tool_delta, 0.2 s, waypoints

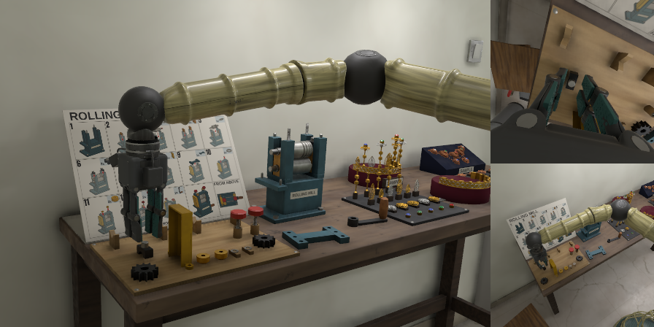R -186 344 936, 0 100 0, 78 0 63, 30. Base. Camera 400, 1 22 98, 100 -4 0

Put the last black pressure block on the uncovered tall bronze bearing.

R501500524500500501500 B500500500
